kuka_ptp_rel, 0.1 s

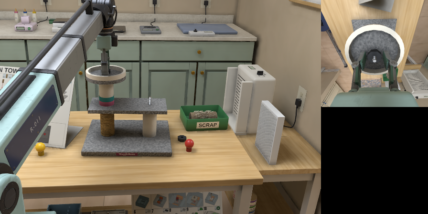R joints 15 105 173 173 0 -105 77, 800 -208 1018, 0 0 -100, 100 -4 0, 45. Torso joints 543. Base. Camera -460 -279 1405, 91 -10 -39, -10 -99 3

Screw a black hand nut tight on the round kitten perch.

PTP_REL {A1 0.01, A2 0.00, A3 -0.1, A4 -0.1, A5 0.05, A6 0.01, A7 -11.69}
